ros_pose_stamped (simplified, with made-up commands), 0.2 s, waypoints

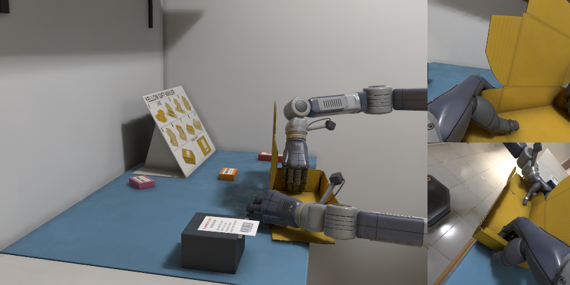R 588 -113 838, 1 -17 -98, -6 98 -17, 9, tips 14 32 125, 20 56 124, 4 56 122, -12 58 120, -27 58 109. L 666 109 845, 30 -81 -50, -90 -8 -42, 36, tips 28 2 124, 22 -51 126, 5 -48 112, -12 -85 122, -27 -87 109. Base. Camera 609 1221 1253, 18 -96 -21, -98 -18 1
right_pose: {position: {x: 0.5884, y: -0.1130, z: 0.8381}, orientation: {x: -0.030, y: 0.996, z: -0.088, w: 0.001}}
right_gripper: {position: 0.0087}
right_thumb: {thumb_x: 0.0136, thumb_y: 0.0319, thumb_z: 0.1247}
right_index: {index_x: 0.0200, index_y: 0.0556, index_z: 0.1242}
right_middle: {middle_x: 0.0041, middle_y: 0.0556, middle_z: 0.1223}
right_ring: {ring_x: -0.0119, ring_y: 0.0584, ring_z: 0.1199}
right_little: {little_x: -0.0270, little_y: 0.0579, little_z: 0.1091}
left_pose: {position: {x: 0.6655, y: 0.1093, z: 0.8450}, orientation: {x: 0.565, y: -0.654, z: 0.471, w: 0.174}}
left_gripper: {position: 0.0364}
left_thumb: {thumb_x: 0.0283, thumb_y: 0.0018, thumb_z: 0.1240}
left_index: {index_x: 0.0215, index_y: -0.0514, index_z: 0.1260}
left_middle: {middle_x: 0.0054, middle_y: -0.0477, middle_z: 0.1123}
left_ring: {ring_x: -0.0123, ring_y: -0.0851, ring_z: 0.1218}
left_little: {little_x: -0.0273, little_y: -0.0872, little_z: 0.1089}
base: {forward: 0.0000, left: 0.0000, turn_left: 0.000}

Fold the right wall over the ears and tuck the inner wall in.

right_pose: {position: {x: 0.5909, y: -0.1134, z: 0.8378}, orientation: {x: -0.030, y: 0.996, z: -0.084, w: 0.002}}
right_gripper: {position: 0.0144}
right_thumb: {thumb_x: 0.0136, thumb_y: 0.0293, thumb_z: 0.1237}
right_index: {index_x: 0.0200, index_y: 0.0582, index_z: 0.1242}
right_middle: {middle_x: 0.0039, middle_y: 0.0583, middle_z: 0.1224}
right_ring: {ring_x: -0.0119, ring_y: 0.0616, ring_z: 0.1200}
right_little: {little_x: -0.0271, little_y: 0.0616, little_z: 0.1091}
left_pose: {position: {x: 0.6656, y: 0.1072, z: 0.8310}, orientation: {x: 0.560, y: -0.665, z: 0.469, w: 0.154}}
left_gripper: {position: 0.0213}
left_thumb: {thumb_x: -0.0111, thumb_y: 0.0020, thumb_z: 0.1191}
left_index: {index_x: 0.0211, index_y: -0.0479, index_z: 0.1250}
left_middle: {middle_x: 0.0048, middle_y: -0.0415, middle_z: 0.1074}
left_ring: {ring_x: -0.0125, ring_y: -0.0846, ring_z: 0.1216}
left_little: {little_x: -0.0272, little_y: -0.0867, little_z: 0.1093}
base: {forward: -0.0001, left: -0.0001, turn_left: -0.001}
